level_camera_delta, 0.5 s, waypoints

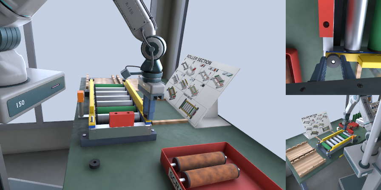R 42 270 555, 2 100 0, -38 0 93, 29. Base. Camera 367, 3 34 94, 100 -9 0

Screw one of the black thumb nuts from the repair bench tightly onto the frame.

R497504497501638501492 B500500500
